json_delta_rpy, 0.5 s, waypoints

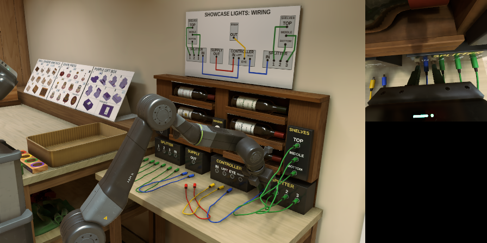R 704 -247 839, 54 0 -84, 0 -100 0, 30. Base. Camera -348 -797 1414, 70 66 -26, 69 -72 1

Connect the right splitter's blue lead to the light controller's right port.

{"arm": {"position": {"x": -11.7, "y": 11.5, "z": 27.5}, "rotation": {"roll": 0.1, "pitch": 0.0, "yaw": 0.5}}, "base": {"forward": -0.2, "left": 0.0, "turn_left": 0.0}}
